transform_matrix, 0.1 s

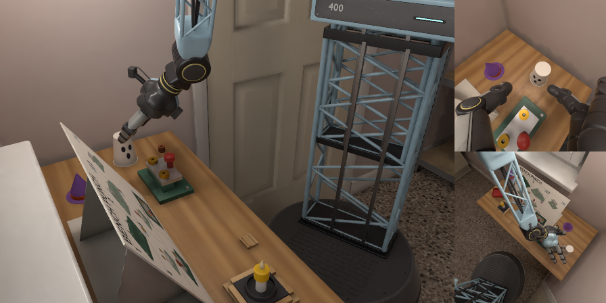R 479 -459 866, 16 -63 -76, -97 -24 0, 70, tips 0 -48 176, 30 124 157, 0 45 178, -30 125 156. Base. Camera 1122 295 1392, -69 -49 -53, -57 82 -1
matrix: 0.184 -0.971 0.156 0.479 -0.740 -0.241 -0.628 -0.459 0.647 0.000 -0.763 0.866; gripper: 0.070; thumb: 0.000 -0.048 0.176; index: 0.030 0.124 0.157; middle: 0.000 0.045 0.178; ring: -0.030 0.125 0.156
base: 0.000 0.000 0.000

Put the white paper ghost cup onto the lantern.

matrix: 0.181 -0.970 0.160 0.459 -0.735 -0.242 -0.633 -0.500 0.653 -0.003 -0.758 0.859; ring: -0.030 0.125 0.157
